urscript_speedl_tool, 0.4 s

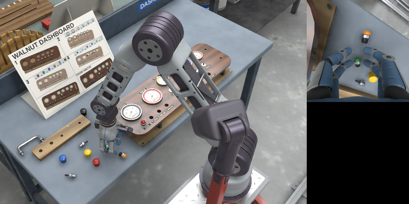R -163 1157 814, 0 100 -1, -25 0 -97, 26, tips 19 -21 146, 18 21 147, -18 22 147, -18 -21 147. Base. Camera 1184, 0 74 67, 100 0 0

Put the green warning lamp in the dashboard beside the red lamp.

speedl(in_tool([-0.001, -0.001, 0.022, 0.00, 0.00, 0.00]), a=5)
rq_move(201)
set_thumb([0.000, 0.000, 0.000])
set_index([0.000, 0.000, 0.000])
set_middle([0.000, 0.000, 0.000])
set_ring([0.000, 0.000, 0.000])
set_base([0.000, 0.000, 0.000])
